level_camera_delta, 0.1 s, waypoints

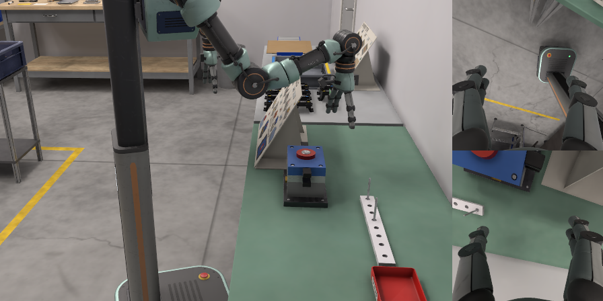R 356 576 1562, 0 100 0, -24 0 97, 126, tips 0 -75 146, 12 74 147, -12 74 147. L -72 621 2080, 0 100 0, 24 0 -97, 126, tips 0 75 145, 12 -74 147, -12 -74 147. Base. Camera 783, -1 40 91, 100 2 0

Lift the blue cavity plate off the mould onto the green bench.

R496503493502512500500 L500499499500500500500 B500500500
